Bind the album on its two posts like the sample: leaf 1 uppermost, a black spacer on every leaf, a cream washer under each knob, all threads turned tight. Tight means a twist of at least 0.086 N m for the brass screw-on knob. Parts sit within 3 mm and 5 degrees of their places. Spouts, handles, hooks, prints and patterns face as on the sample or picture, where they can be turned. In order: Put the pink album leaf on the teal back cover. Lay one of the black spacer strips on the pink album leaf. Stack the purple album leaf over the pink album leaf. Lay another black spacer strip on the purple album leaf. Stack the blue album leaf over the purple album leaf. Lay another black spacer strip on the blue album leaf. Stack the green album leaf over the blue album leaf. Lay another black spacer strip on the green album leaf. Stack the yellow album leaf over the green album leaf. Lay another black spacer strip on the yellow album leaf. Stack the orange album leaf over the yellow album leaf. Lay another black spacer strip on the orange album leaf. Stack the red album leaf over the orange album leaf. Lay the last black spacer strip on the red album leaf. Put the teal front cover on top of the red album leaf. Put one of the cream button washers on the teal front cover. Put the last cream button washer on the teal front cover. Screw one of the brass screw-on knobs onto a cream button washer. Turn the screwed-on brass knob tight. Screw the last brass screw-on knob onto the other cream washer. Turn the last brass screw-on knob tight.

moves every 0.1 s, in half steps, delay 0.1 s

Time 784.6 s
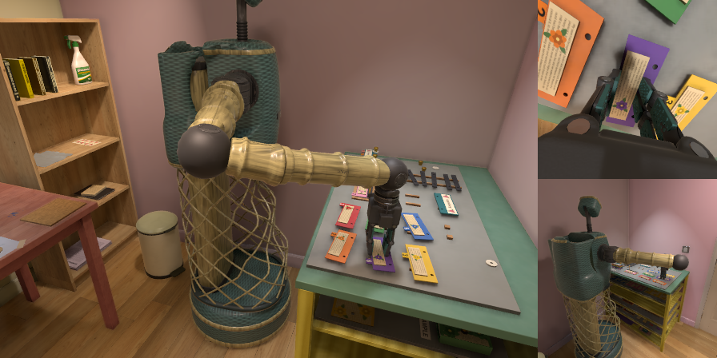C525 R579649446500600500599500483031e465563414

R499444504
R500424508
R503422519
R506432534500502502500
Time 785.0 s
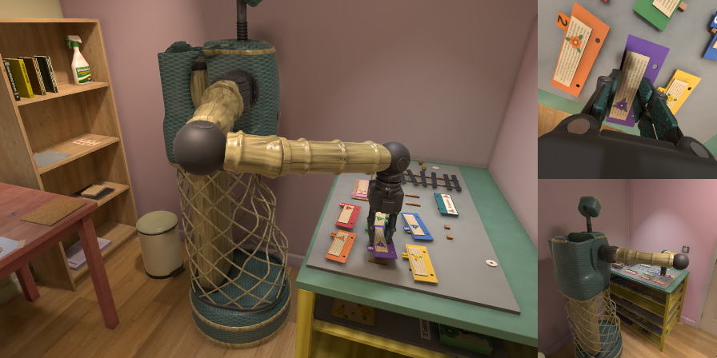C525 R579636447501600500599499483031e463561414

R509450556
R513466573500502500500
R515482590500504500500e548498499
R516494601502506500500e557504502
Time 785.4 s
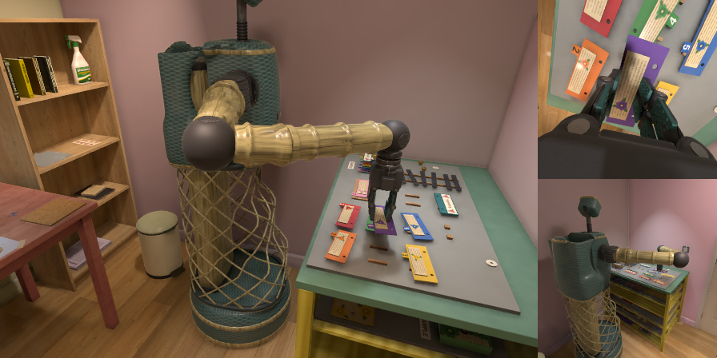C525 R581626460500600500598500482031e468559414

R517500607502506500500
R517500607502506500500
R517498607500506500500
R517500607500506500500e585502515
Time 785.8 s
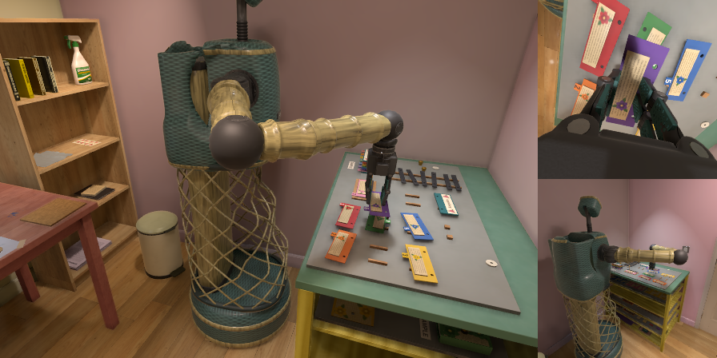C525 R584626482500600500597500477031e482558415

R517500607
R517500605502504500500
R517498605502506500500e592498527
R517500607500506500500e595500532
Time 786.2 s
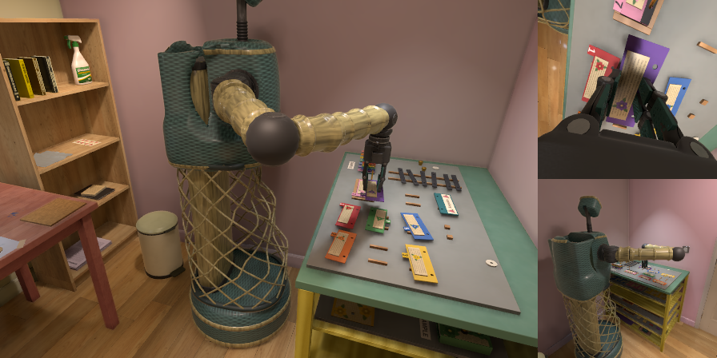C525 R588626505500600500596500473031e501558419

R517500607500506500500e596500536
R517498605502506500500e593500540
R517498605e597498549
R517502605500504500500e594500552
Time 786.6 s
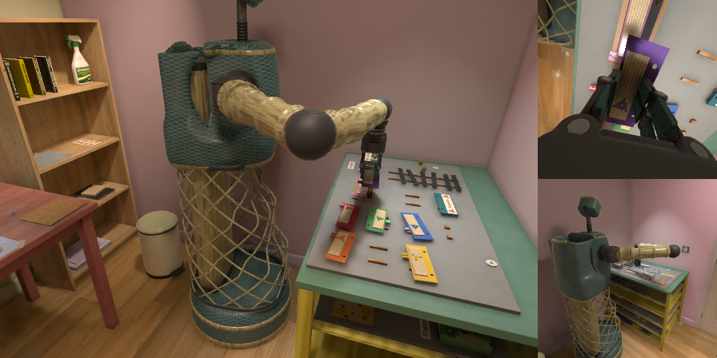C525 R592626528499600500595501469031e522558427

R517506597e586506550
R512510583e574508549
R509512556e546506530
R503522530
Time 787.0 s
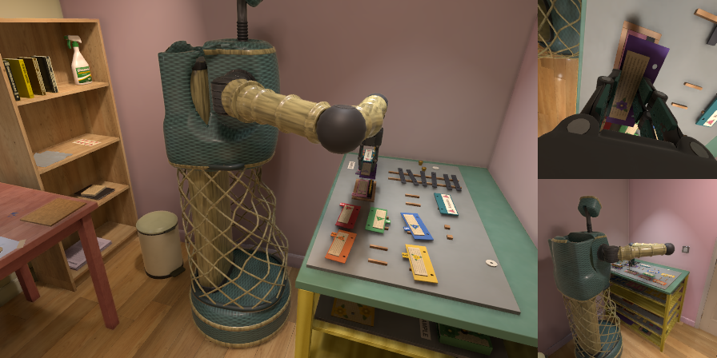C525 R595628548499600499595501468031e542558438

R501514511
hold
hold
hold
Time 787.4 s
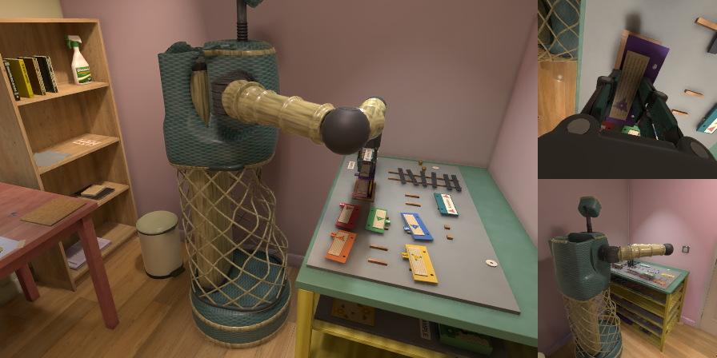C525 R595630550500600500595500468031e545560441

R500506502
R500512502
R500518500
R500522500
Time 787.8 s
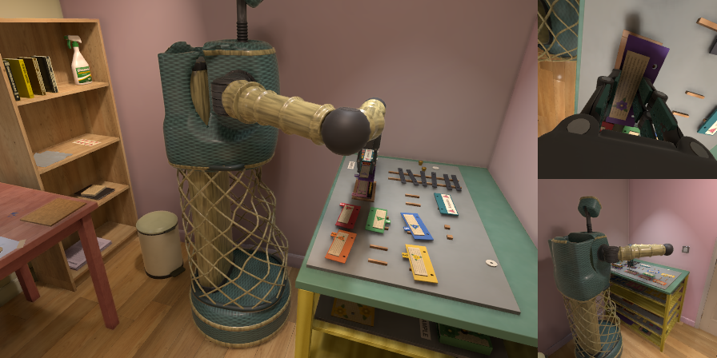C525 R595632550500600500595500468031e545560441

R500526500
R500528500500500498500e498520500
R500530502e498524500
R500530502
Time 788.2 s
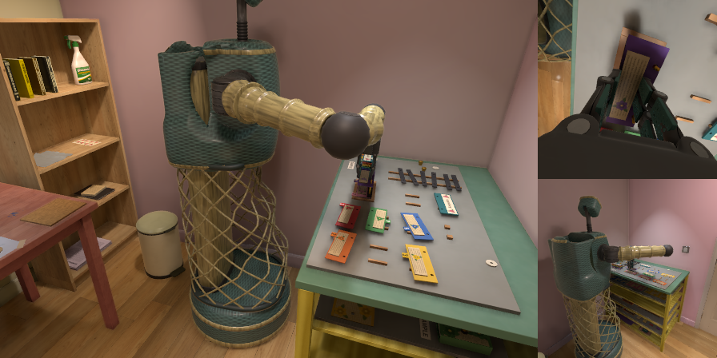C525 R595638550500600500595500468031e545563441

R500532500
R500530500
R500526500
R500520502
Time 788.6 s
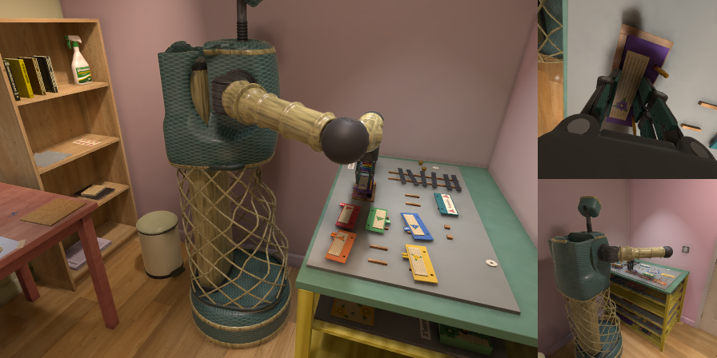C525 R595645550500600500595500468031e545566441

R500512502
hold
hold
hold
R500500500500500500510
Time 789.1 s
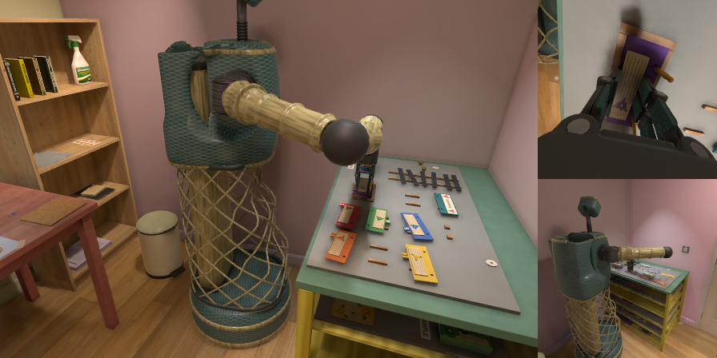C525 R595647550500600500595500468031e546567442

R500500500500500500508
hold
hold
R500492500e500506502
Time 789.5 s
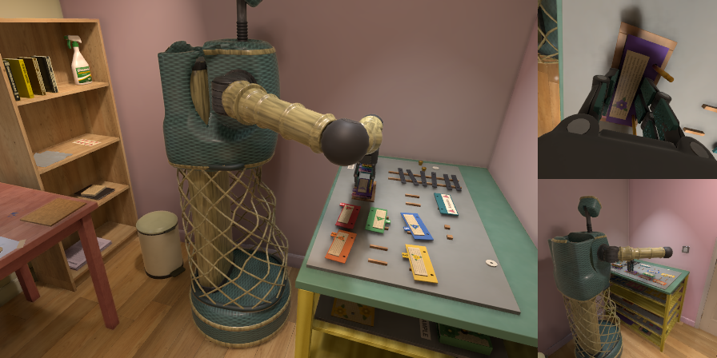C525 R595647550500600500595500468039e546567442

R500480500
R500460502
R501436504e500464498
R510426509e507462504
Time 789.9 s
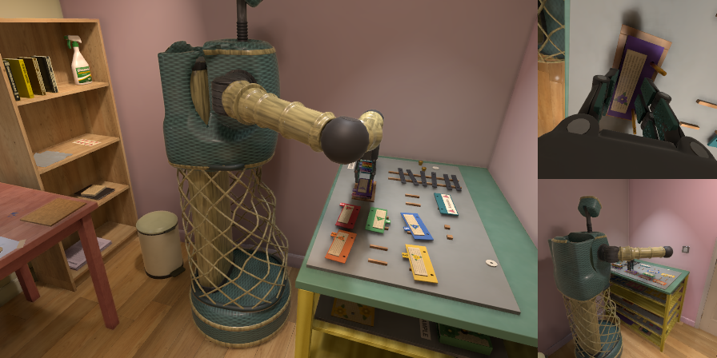C525 R595641550500600500595500468039e545566441

R523432514e516468512
R541446525500498502500e533478527
R559468535
R573484545500496500500
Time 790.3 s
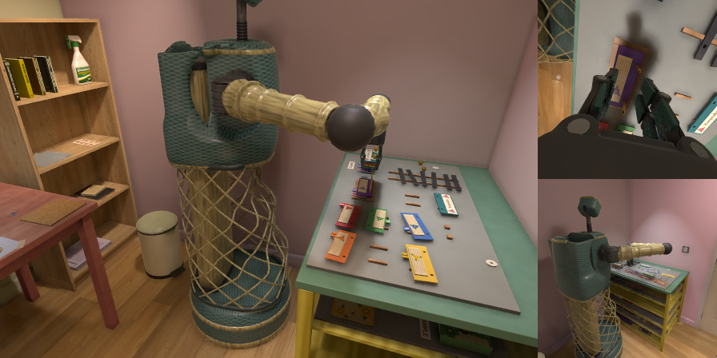C525 R602628554500600500595500469039e549559444

R584492552500494500500e562494559
R590498553e564504565
R591502556500496498500e562508567
R591504556500494498500
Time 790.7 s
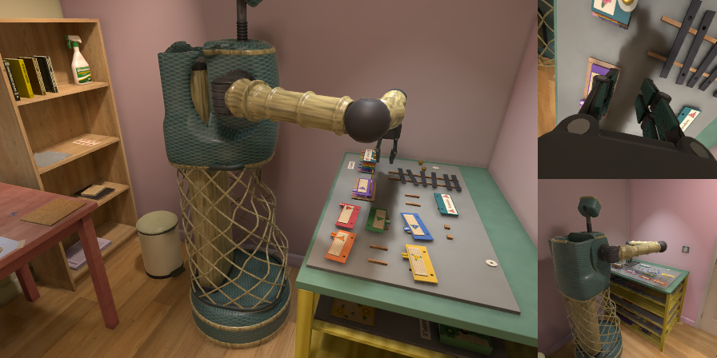C525 R620626565499600500596501471039e562558456

R590508553500494498500e554506571
R583516549500496498500e548514565
R570530542e541520560
R554544530
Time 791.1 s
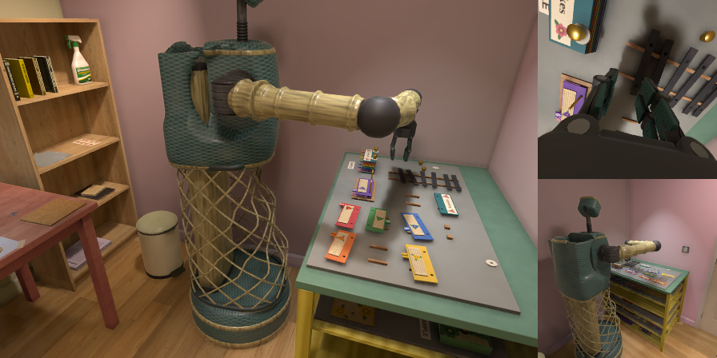C525 R638629576499600500597501475039e574560472

R534566521499498498500e517540531
R520562511
R507550504500500498500
R500532500
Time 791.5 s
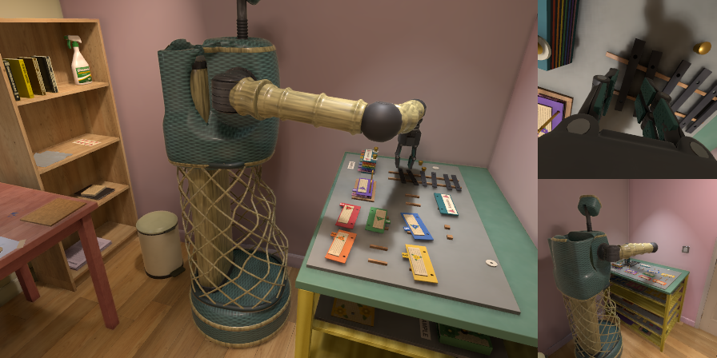C525 R645641580499600500597501476039e579565480

hold
hold
hold
hold
R500500500
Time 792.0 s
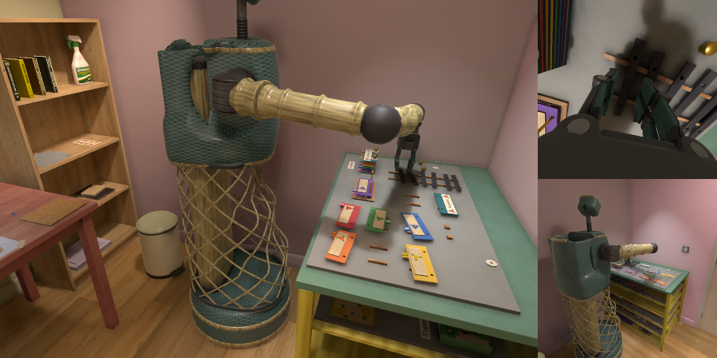C525 R645643580500600500597500476039e579567480

hold
R500500500
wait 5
R500506500500500500486
R500514500e500514500
R500522502e500516500
R500526502e500518502
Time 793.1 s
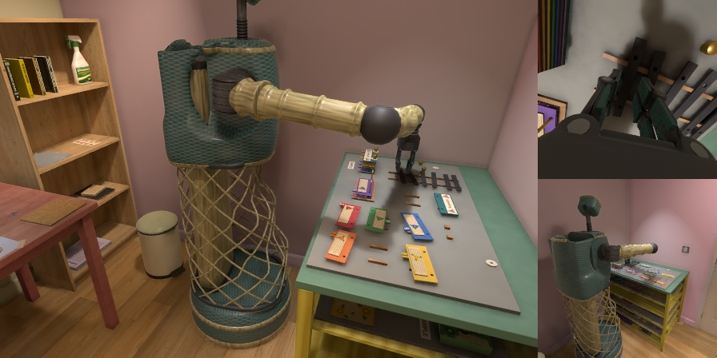C525 R645645580500600500597500476026e579568480

R500520500
R500516500
R500510500
hold
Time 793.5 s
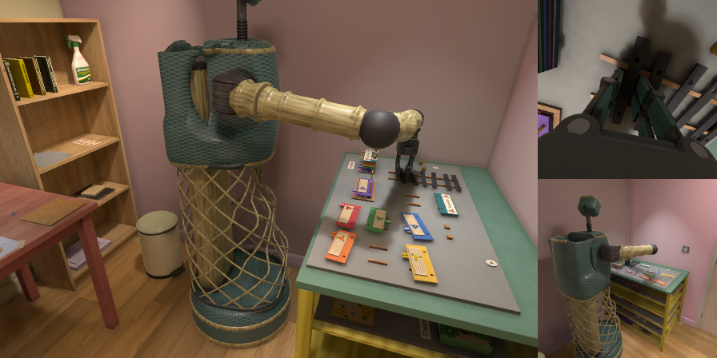C525 R645649580500600500597500476025e579571481

hold
R500500502500500500484
hold
hold
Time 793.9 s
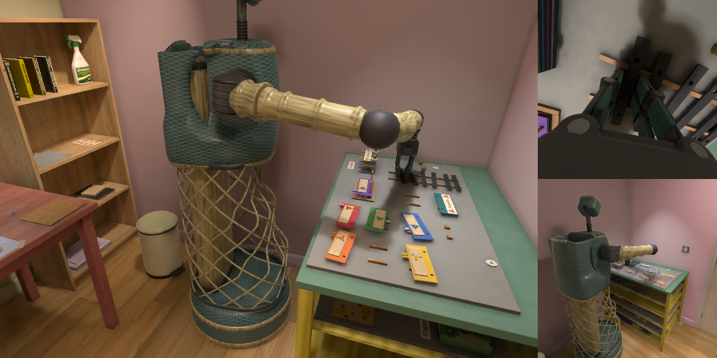C525 R645650580500600500597500476023e579571481

R500500500
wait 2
R500488500
R500472500
R498446500e500472494
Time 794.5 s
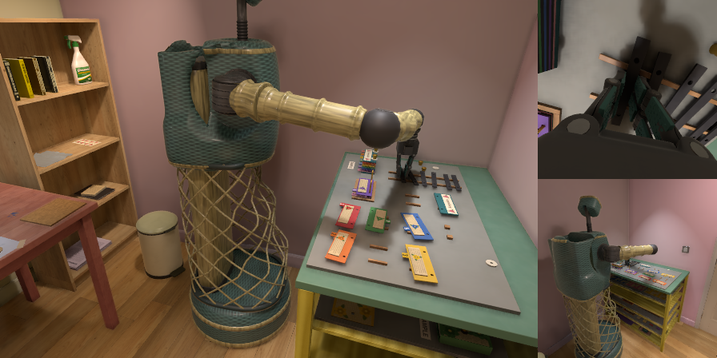C525 R645648580500600500597500476017e579570480

R496428499e498466491
R487424493e492466484
R477428484500502500500
R464444472500504500500
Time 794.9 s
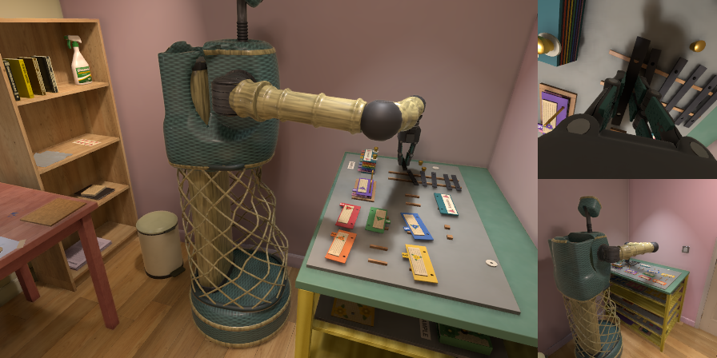C525 R644633579500600500597500476017e578564478

R448464462e469484451
R434478451500504502500e457494440
R423492444500506502500e449498432
R418498439500506502500e444496428
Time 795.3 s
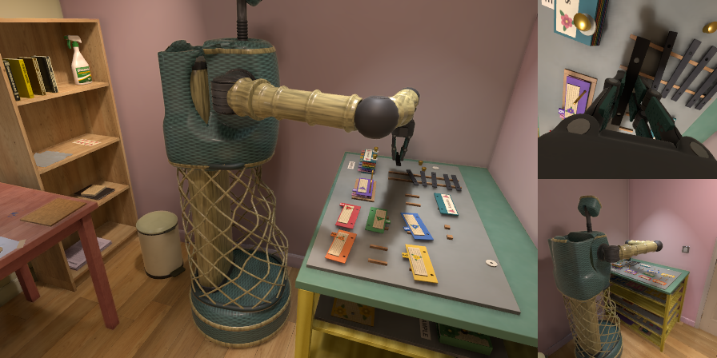C525 R631626570501600500596499473017e571559468

R416500438500504502500e437498429
R418500439500504502500e433496428
R418506440500506502500
R427506445e436500441
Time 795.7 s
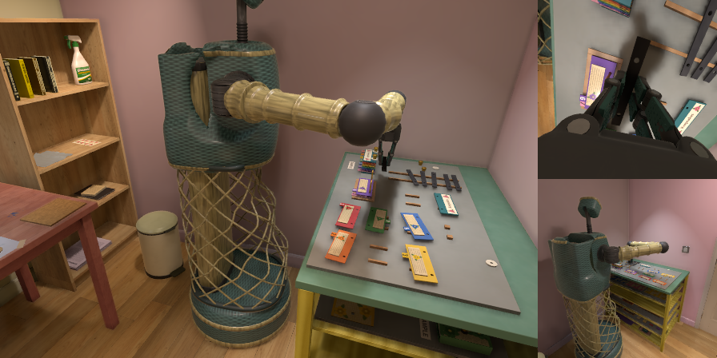C525 R614626556501600500595499469017e558558452

R435518455e444512451
R458522471
R481522487
R495514497
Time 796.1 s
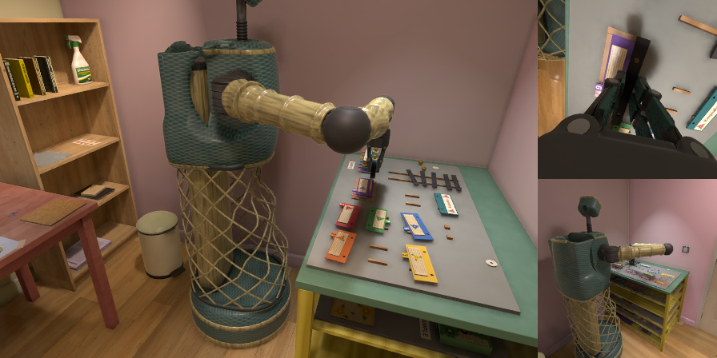C525 R602630548500600500595500468017e546559442

hold
hold
hold
hold
hold
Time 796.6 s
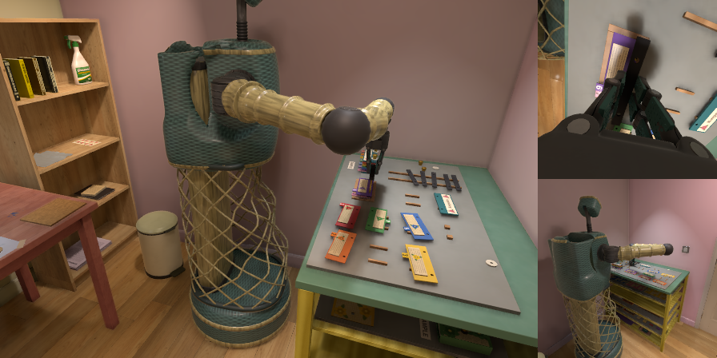C525 R602631547500600500595500468017e545560441

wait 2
R500506500
R502512500
R502516500
R500518500
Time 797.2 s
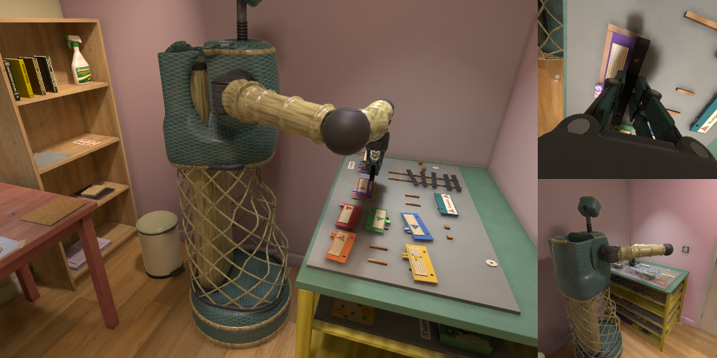C525 R602632547500600500595500468017e546560441

R500522500
R500526500e500518500
R500528500e500522502
R500528500e498522500
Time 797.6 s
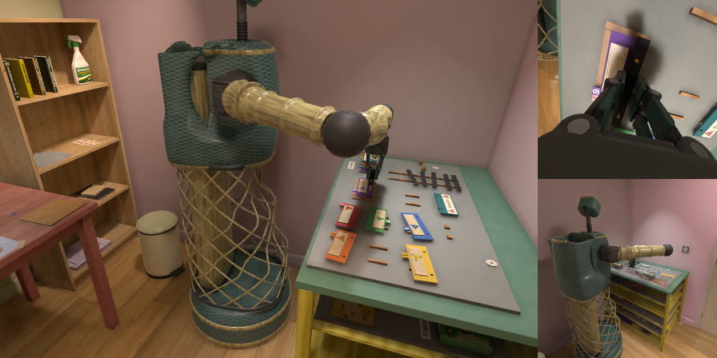C525 R602637547500600500595500468017e546563441

R502526500
R500532502
R500524500
R500520500
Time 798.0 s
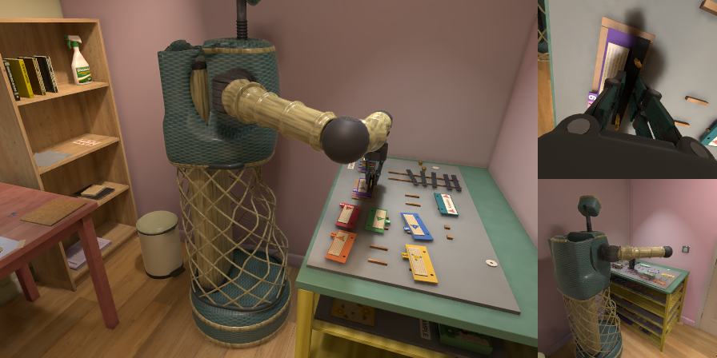C525 R602643547500600500595500468017e546566442

R500510500
hold
hold
R500500502500500500526
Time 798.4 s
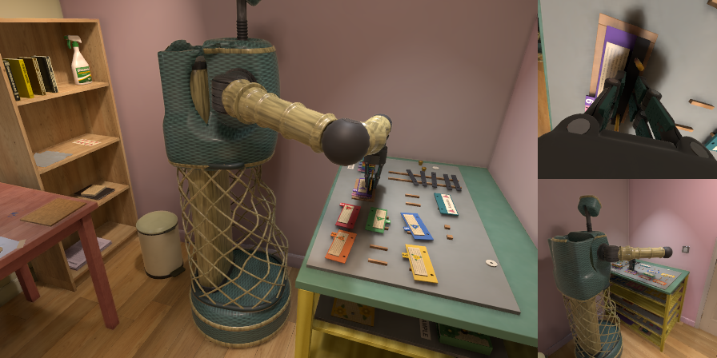C525 R602646547500600500595500468017e546567442

hold
hold
hold
R500496500
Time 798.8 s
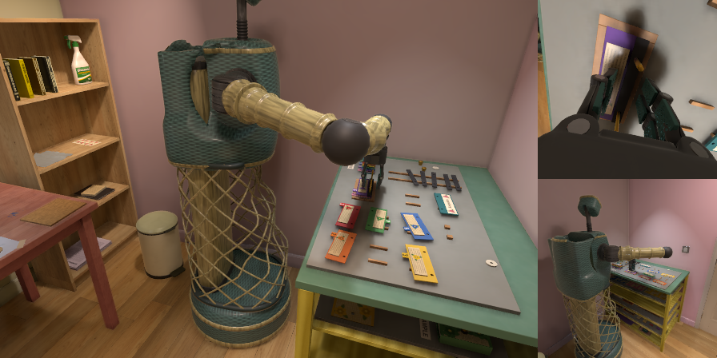C525 R602646547500600500595500468044e546567442

R500486500
R500472500
R500450500e495480495
R501432496e495470495
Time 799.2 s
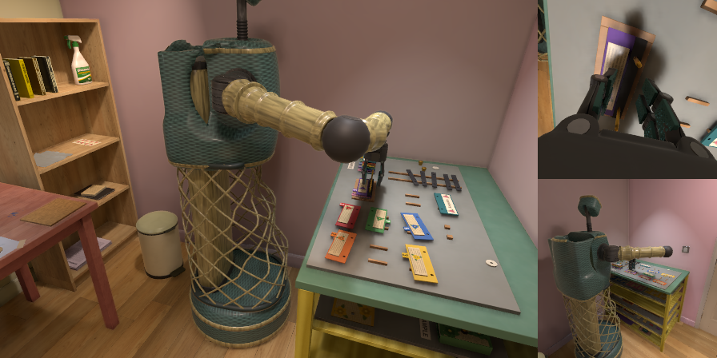C525 R602642547500600500595500468044e546565442

R505430481e486462488
R509442465500498500500e474472479
R514458444500496500500
R516478426500494500500
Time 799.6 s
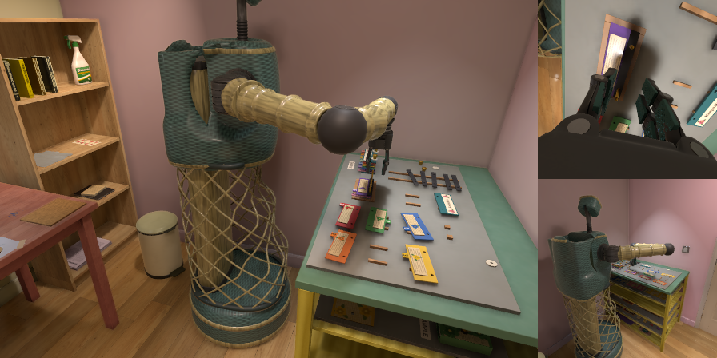C525 R603628542500600500595500469044e542559439

R522490411500490500500e447498466
R524496403500488500500e443506465
R525500401500488500500e446500470
R525500401498486500500e449498473
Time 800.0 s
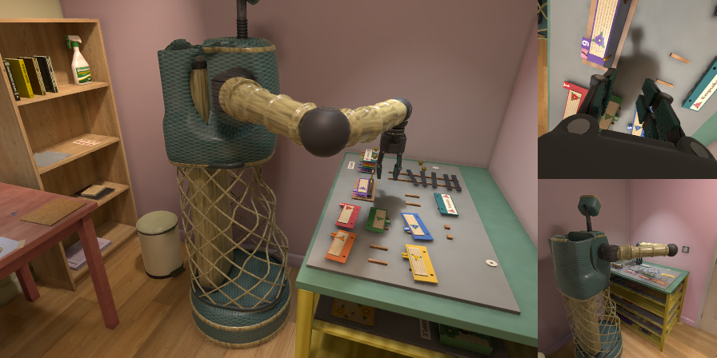C525 R608626522500600501597500476044e531558431

R525500401498486500500e452500476
R525498399500486500500e456502479
R525502401500488500500e459500482
R524512405498488500500e467504486
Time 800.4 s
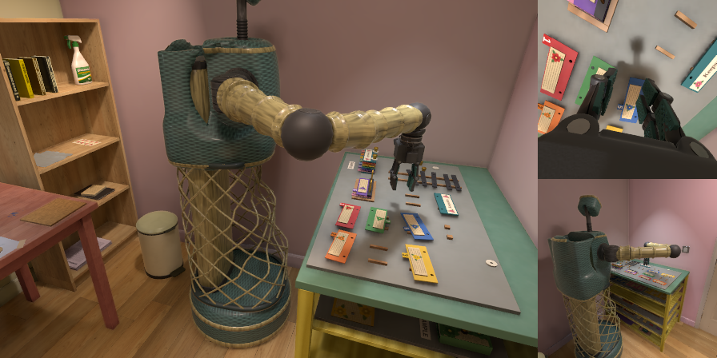C525 R614626500500600501599501486044e520557426

R520526418498492500500e474512487
R518538434498494500500
R512556453
R507564473
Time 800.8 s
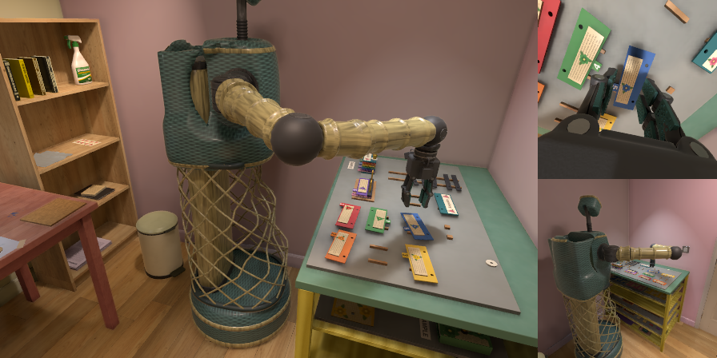C525 R618633483499600500600501492044e514559423

R503554488
R503534497
R500516500e498514500
Re498510500
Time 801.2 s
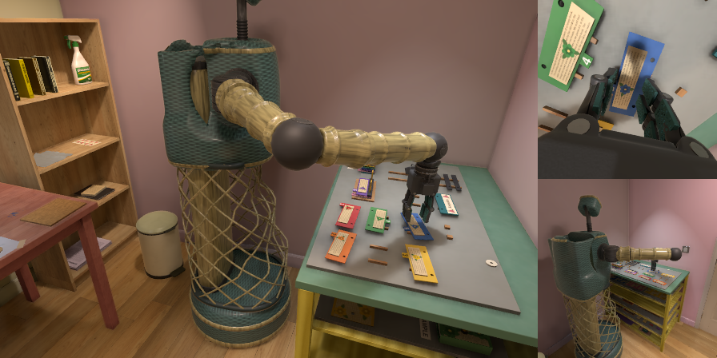C525 R619643480500600500600501492044e515562424

hold
hold
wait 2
R499498504
hold
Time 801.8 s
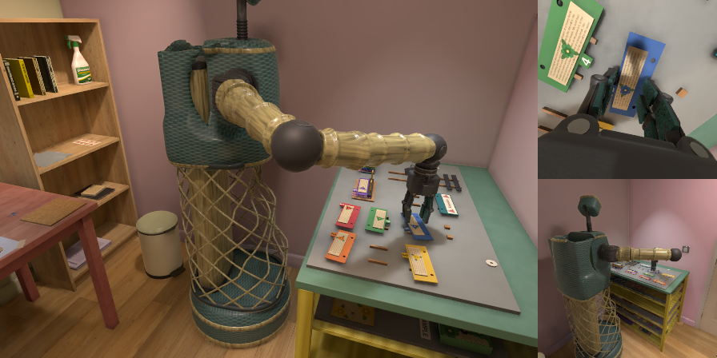C525 R619643480500600500600500492044e514563424

hold
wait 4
R501504504500500500495
R502510507
R502518507
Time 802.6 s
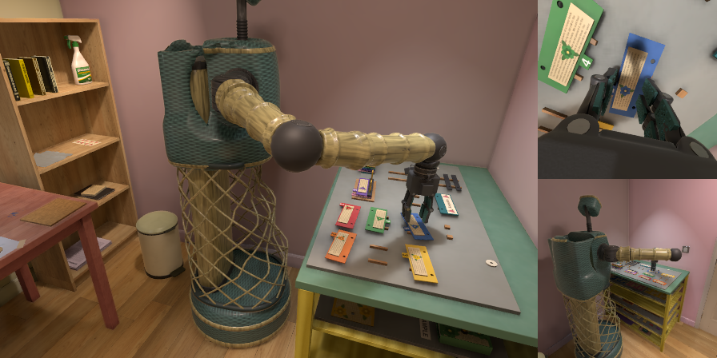C525 R619644481500600500600500492041e515563424

R501522504
R500522502
R500516502
hold
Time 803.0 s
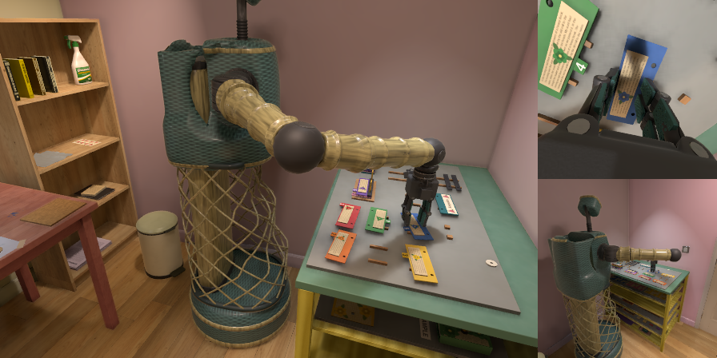C525 R619648482500600500600500492039e516565424

hold
hold
R500500500500500500483
hold
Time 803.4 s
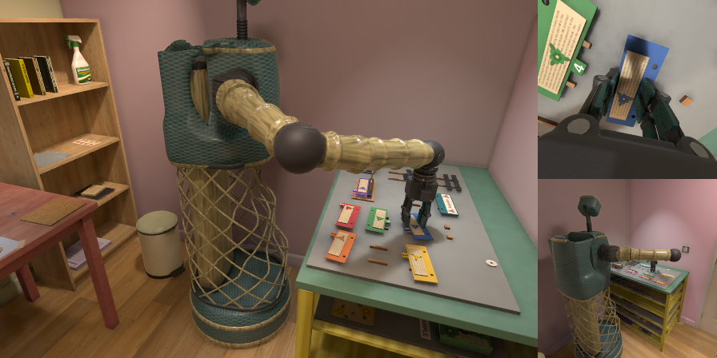C525 R619649482500600500600500492039e516565424

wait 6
R500502502
hold
hold
R500488500
R500472502
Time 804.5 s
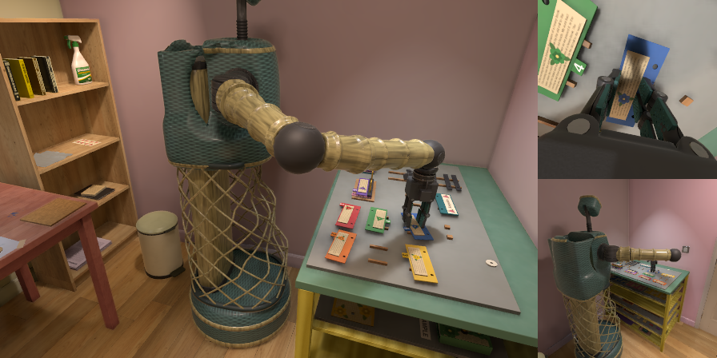C525 R619649482500600500600500492031e516565424

R499444504e491488496
R496422507
R493420519
R489430534500504500500
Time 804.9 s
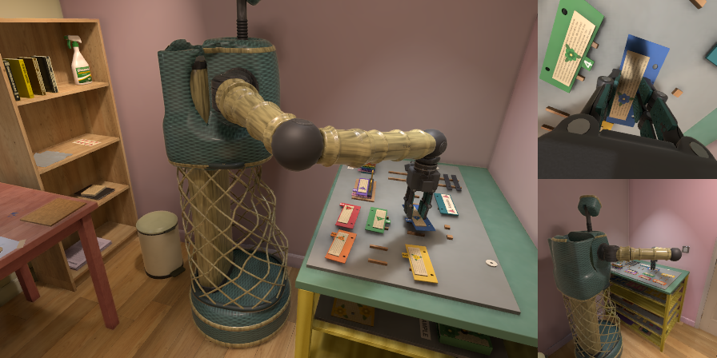C525 R619638482500600500600500492031e515562424

R482450555500506500500e506486501
R473468574500508500500e513496505
R470484589500510502500e524494510
R467494599501512502500e533496514
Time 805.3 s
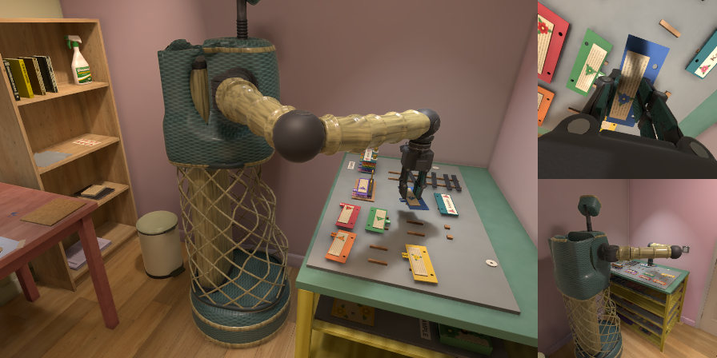C525 R615627493501600500599499488031e516558424

R466500605501514502500e541504518
R466500603500514500500e542500521
R464502604500512500500e548500524
R464500604502512500500e548502524
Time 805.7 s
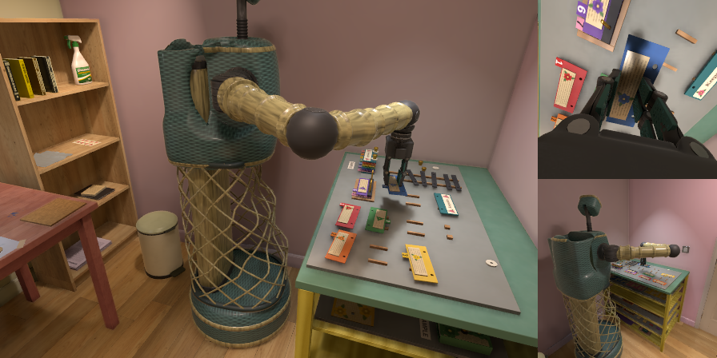C525 R608626515500600499598500478031e524557428

R466496603502512500500e556500532
R464500602502512500500e559502537
R466506595500508500500e555506534
R472510582500504500500e553510536
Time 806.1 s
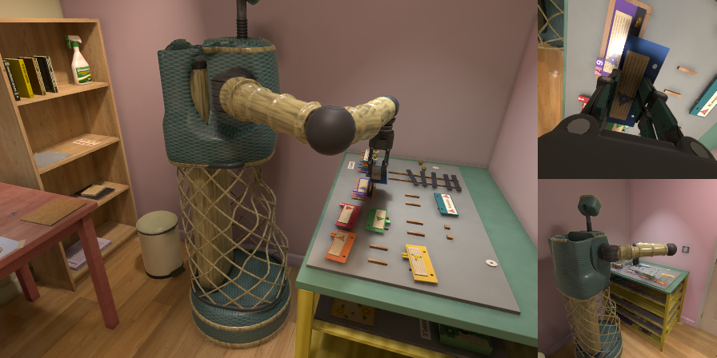C525 R600626537500600500595500469031e536557435

R482516557e540510529
R490520531
R495514511
R500504502502500500500
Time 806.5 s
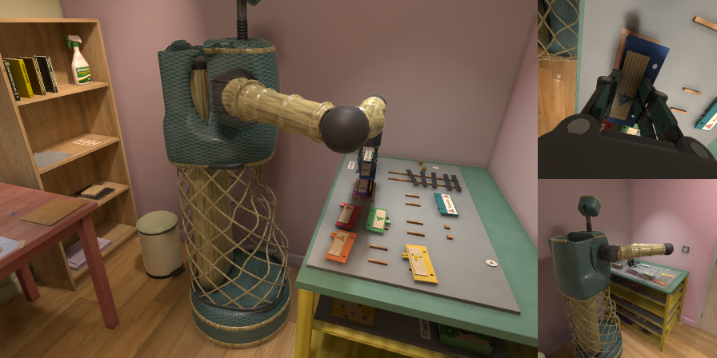C525 R595630550500600499595500468031e545559441

hold
R500498502
hold
hold
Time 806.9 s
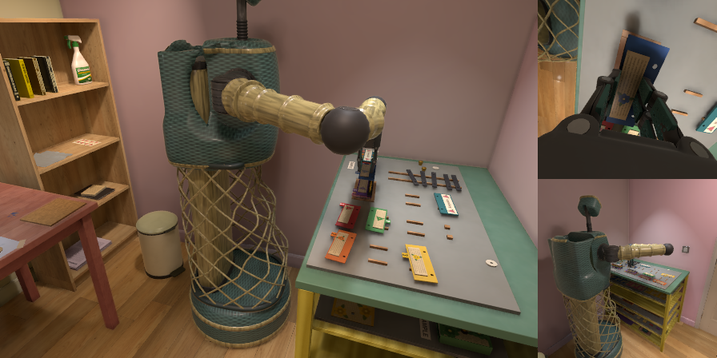C525 R595630550500600500595500468031e545560441

R500506500
R500512500
R500516500
R500518500
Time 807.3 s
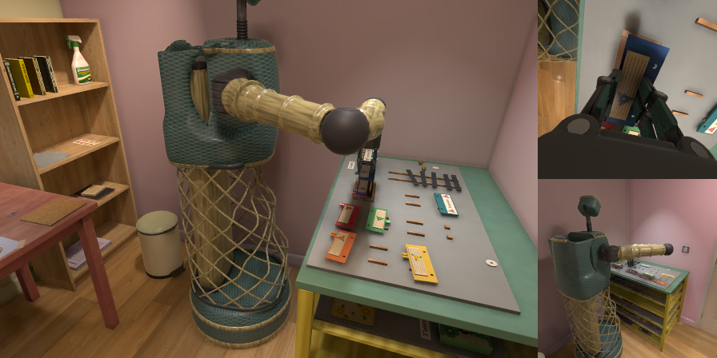C525 R595631550500600500595500468031e545560441

R500522500
R500526502e501520502
R500528502
R502528500
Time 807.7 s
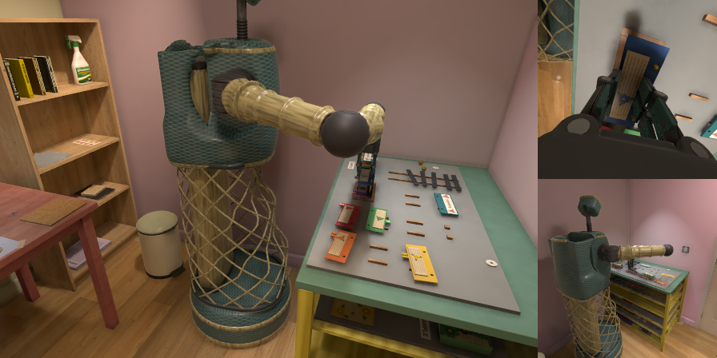C525 R595636550500600500595500468031e545563441

R500528500
R500526500
R500524500
R500520502
